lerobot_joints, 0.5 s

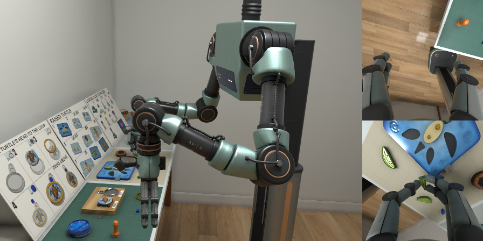R joints 1 19 99 19 -100 56, 424 -332 78, 0 0 -100, 60 -80 0, 8, tips 0 -12 145, 12 14 147, -12 13 146. L joints 3 30 115 33 -115 104, 408 344 187, 0 0 -100, 0 -100 0, 126, tips 0 75 145, 12 -74 147, -12 -74 147. Torso joints 839. Base. Camera 446 1086 615, -15 -96 -26, -99 14 4
{"right_j1.pos": 1.3, "right_j2.pos": 18.5, "right_j3.pos": 99.4, "right_j4.pos": 18.8, "right_j5.pos": -100.2, "right_j6.pos": 56.0, "right_grip.pos": 6, "right_thumb_x.pos": 0.0, "right_thumb_y.pos": -12.0, "right_thumb_z.pos": 145.4, "right_index_x.pos": 11.5, "right_index_y.pos": 13.6, "right_index_z.pos": 146.8, "right_middle_x.pos": -11.5, "right_middle_y.pos": 13.0, "right_middle_z.pos": 146.1, "left_j1.pos": 3.1, "left_j2.pos": 30.1, "left_j3.pos": 115.3, "left_j4.pos": 33.5, "left_j5.pos": -114.8, "left_j6.pos": 103.7, "left_grip.pos": 100, "left_thumb_x.pos": 0.0, "left_thumb_y.pos": 75.1, "left_thumb_z.pos": 145.4, "left_index_x.pos": 11.5, "left_index_y.pos": -74.1, "left_index_z.pos": 146.5, "left_middle_x.pos": -11.5, "left_middle_y.pos": -74.1, "left_middle_z.pos": 146.5, "t1.pos": 839.0, "forward.pos": 0.0, "left.pos": 0.0, "turn_left.pos": 0.0}

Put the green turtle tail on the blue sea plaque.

{"right_j1.pos": 9.3, "right_j2.pos": 8.6, "right_j3.pos": 89.2, "right_j4.pos": 8.5, "right_j5.pos": -98.3, "right_j6.pos": 105.3, "right_grip.pos": 0, "right_thumb_x.pos": 0.0, "right_thumb_y.pos": -3.8, "right_thumb_z.pos": 142.2, "right_index_x.pos": 11.5, "right_index_y.pos": 4.9, "right_index_z.pos": 143.9, "right_middle_x.pos": -11.5, "right_middle_y.pos": 7.4, "right_middle_z.pos": 144.3, "left_j1.pos": 3.0, "left_j2.pos": 30.1, "left_j3.pos": 115.5, "left_j4.pos": 33.6, "left_j5.pos": -114.8, "left_j6.pos": 103.8, "left_grip.pos": 100, "left_thumb_x.pos": 0.0, "left_thumb_y.pos": 75.2, "left_thumb_z.pos": 145.4, "left_index_x.pos": 11.5, "left_index_y.pos": -74.1, "left_index_z.pos": 146.5, "left_middle_x.pos": -11.5, "left_middle_y.pos": -74.1, "left_middle_z.pos": 146.5, "t1.pos": 839.0, "forward.pos": 0.0, "left.pos": -0.2, "turn_left.pos": 0.0}
